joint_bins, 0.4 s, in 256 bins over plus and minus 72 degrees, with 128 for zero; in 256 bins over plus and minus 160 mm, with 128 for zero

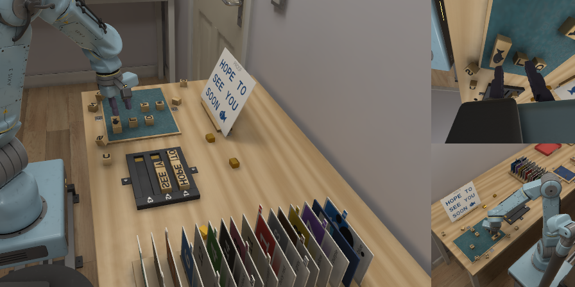R joints 39 18 81 132 -48 57 -74, 356 153 58, 9 -6 -99, 84 54 4, 34. Torso joints 372. Camera 302 -829 632, 27 77 -58, 95 -30 5

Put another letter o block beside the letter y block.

88 135 118 120 116 134 136 121 128
